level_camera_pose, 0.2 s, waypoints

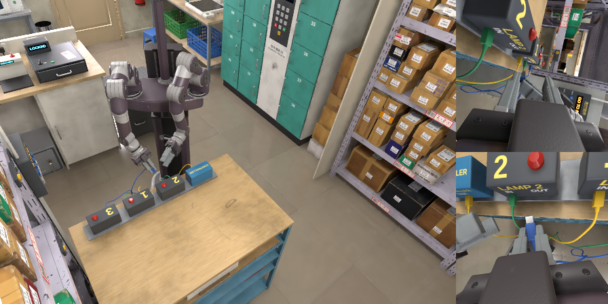R -343 1257 1125, 51 84 -18, -63 23 -74, 15. L -279 1227 1157, -37 27 -89, -19 -96 -22, 40. Base. Camera 1358, 4 70 71, 100 -5 0
R414814531551584482437523426015 L430807539463527411481404478040 B500500500

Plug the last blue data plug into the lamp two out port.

R415819531544586473429514431000 L437800538466533412476406474040
